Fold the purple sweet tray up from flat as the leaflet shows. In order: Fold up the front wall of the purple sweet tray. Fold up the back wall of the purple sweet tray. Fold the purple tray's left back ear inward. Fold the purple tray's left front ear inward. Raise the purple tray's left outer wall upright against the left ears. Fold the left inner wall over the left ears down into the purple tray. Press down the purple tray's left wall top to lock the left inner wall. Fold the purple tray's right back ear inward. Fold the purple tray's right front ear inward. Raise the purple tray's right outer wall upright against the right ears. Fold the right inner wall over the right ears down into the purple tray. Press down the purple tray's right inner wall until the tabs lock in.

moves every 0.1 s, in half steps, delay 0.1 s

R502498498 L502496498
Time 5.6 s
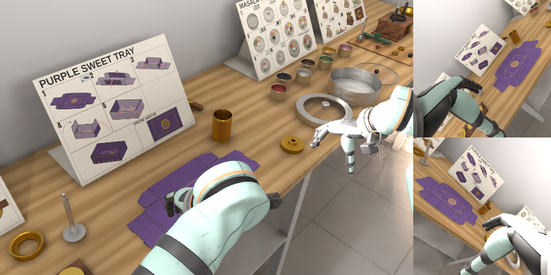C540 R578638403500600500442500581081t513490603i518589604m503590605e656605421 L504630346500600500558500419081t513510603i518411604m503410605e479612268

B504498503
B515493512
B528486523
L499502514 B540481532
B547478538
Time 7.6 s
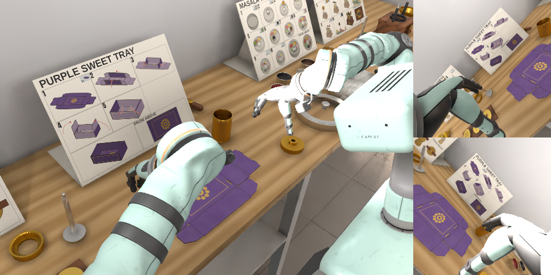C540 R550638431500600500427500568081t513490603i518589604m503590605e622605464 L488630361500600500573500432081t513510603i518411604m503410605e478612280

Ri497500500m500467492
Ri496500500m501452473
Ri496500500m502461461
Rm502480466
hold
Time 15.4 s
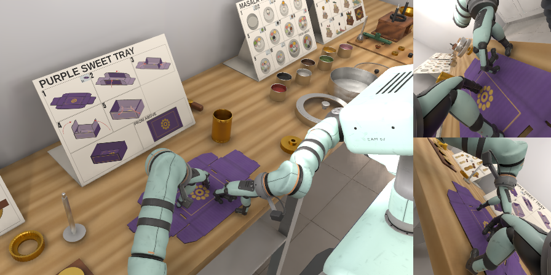C540 R527694413474596509409473530022t516514591i514561592m505536562e604661462 L504693421492599510431502428081t512511603i518411604m503409605e485675335

Rt497507498 Lt506496501
Rt496508498 Lm505501502
Rt496509498 Lm506501502
Rt496509497 Lt506495501
Rt496510497
Rt496511497
R493498509
R493494507t496512497
R491490509t496512496 Lt506496501m506502502
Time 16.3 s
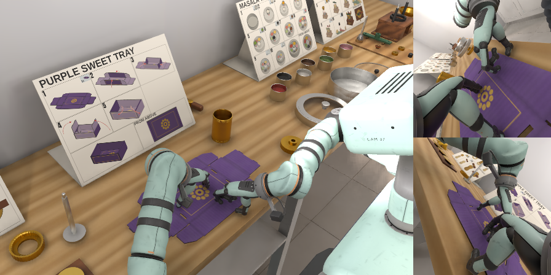C540 R527694412474596509409473530022t515514591i514561592m505536562e604661462 L504693421492599510431502428081t512511602i518411604m503409605e485675335

R491486511
R489482511
R489482513
R487480513 Lt506495501
R486480516
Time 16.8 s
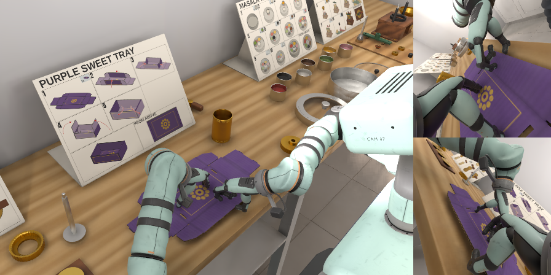C540 R526691413474596509409473530022t514514591i514561592m505536562e603660463 L504693421493599510431502428081t512511602i518411604m503410605e485675335

R487488513
Rt497512497
Lm506502502
Lt507496501m506503502
Rt498511499
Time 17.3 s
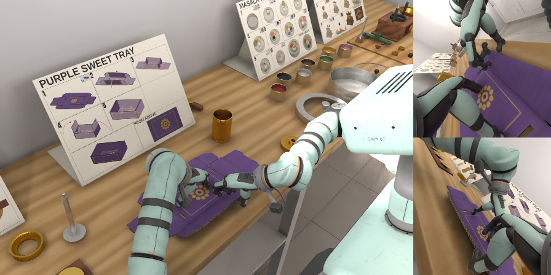C540 R525688413474596509409472530020t513516589i514561592m505536562e602658463 L504693421492599510431502428081t512511602i518411604m503410605e485675335

hold
Rt498510500
hold
Lm506503501
Rt499511499
hold
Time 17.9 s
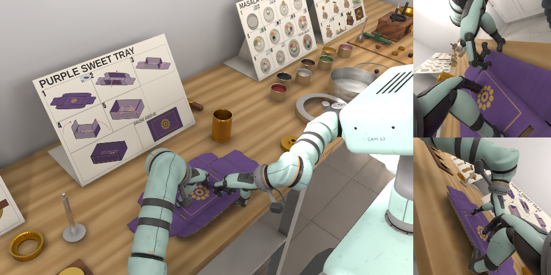C540 R525688413474596509409473530021t513515591i514561592m505536562e602658463 L504693421493599510431502428081t512511602i518411604m503410605e486675335

R489498513e498490504
R484488518500502500500e496482504 Lt507495501
R489486513e496488502 Lm506503502
R506494495e498500498
R520510484e500516496
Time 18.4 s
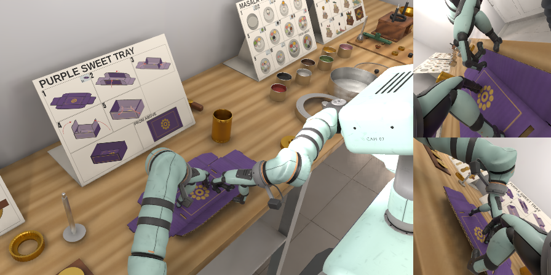C540 R525686414475596509409473531020t513516591i514561592m505536562e602655464 L504693421492599510431502428081t513511602i518411604m504410604e485675335

R527526485t501498500e508524495 Lm505504503
R523534492t502493501e514526497 Lm504504503
R512532501e516522496 L504528498
R501526508t501495500e512514499 Lt505495501m503504503
R491512515e506500501 Lt504495501
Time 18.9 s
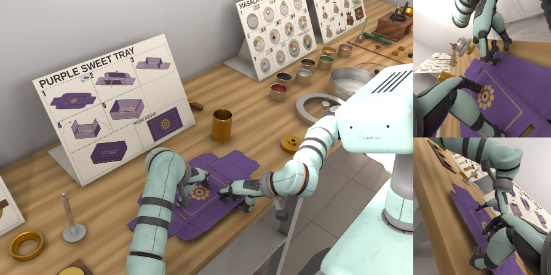C540 R529693412474596509409473531016t513520591i514561592m505536562e604661463 L504693421493599510431502428081t514511602i518411604m505410605e485675335

R488496515500502500500e500492502
R491480515500508500500e494488501
R496470519500510500500e494484503 Lm503504502
R499464528500510502500e501476508
R499464544500512502500
